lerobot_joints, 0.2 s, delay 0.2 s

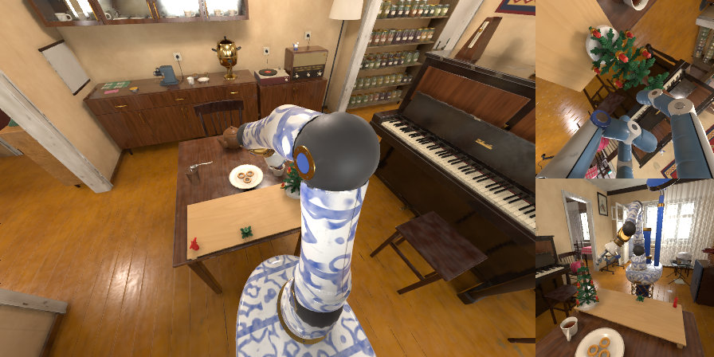R joints 8 10 16 114 -52 59 108, 495 -113 303, 22 -62 -75, 24 -71 66, 38, tips 0 28 102, 23 14 147, -23 13 147. Torso joints 514. Base. Head -18 47. Camera 16 127 778, 65 -21 -73, -31 -95 0
{"j1.pos": 7.8, "j2.pos": 10.0, "j3.pos": 15.7, "j4.pos": 113.8, "j5.pos": -52.3, "j6.pos": 59.3, "j7.pos": 107.7, "grip.pos": 27, "thumb_x.pos": 0.0, "thumb_y.pos": 27.9, "thumb_z.pos": 102.3, "index_x.pos": 22.9, "index_y.pos": 13.5, "index_z.pos": 146.9, "middle_x.pos": -23.2, "middle_y.pos": 13.3, "middle_z.pos": 146.9, "t1.pos": 513.7, "forward.pos": 0.0, "left.pos": 0.0, "turn_left.pos": 0.0, "pan.pos": -17.9, "tilt.pos": 47.0}

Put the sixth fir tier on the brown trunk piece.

{"j1.pos": -1.7, "j2.pos": 15.1, "j3.pos": 18.8, "j4.pos": 117.1, "j5.pos": -47.1, "j6.pos": 70.3, "j7.pos": 131.4, "grip.pos": 27, "thumb_x.pos": 0.0, "thumb_y.pos": 28.7, "thumb_z.pos": 102.8, "index_x.pos": 22.8, "index_y.pos": 13.5, "index_z.pos": 146.9, "middle_x.pos": -23.1, "middle_y.pos": 13.2, "middle_z.pos": 146.9, "t1.pos": 513.7, "forward.pos": 0.1, "left.pos": 0.0, "turn_left.pos": 0.0, "pan.pos": -18.0, "tilt.pos": 46.9}
